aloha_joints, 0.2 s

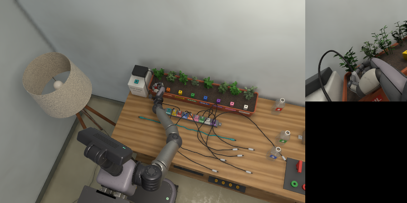R joints 60 13 95 57 -38 33 13, 705 68 939, 61 77 -18, 79 -61 3, 1, tips 18 29 90, 15 48 91, 5 38 52, -8 37 47. Torso joints 821. Base. Camera -80 -416 2460, 38 27 -89, 32 -94 -15
[1.044, 0.219, 1.656, 0.987, -0.661, 0.569, 0.229, 0.01, 0.018, 0.029, 0.090, 0.015, 0.048, 0.091, 0.005, 0.038, 0.052, -0.008, 0.037, 0.047, 0.821, 0.000, 0.000, 0.000]

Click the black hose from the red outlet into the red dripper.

[1.034, 0.208, 1.655, 0.965, -0.684, 0.563, 0.250, 0.00, 0.018, 0.042, 0.084, 0.018, 0.035, 0.081, 0.005, 0.038, 0.052, -0.008, 0.037, 0.047, 0.821, 0.000, 0.000, 0.000]
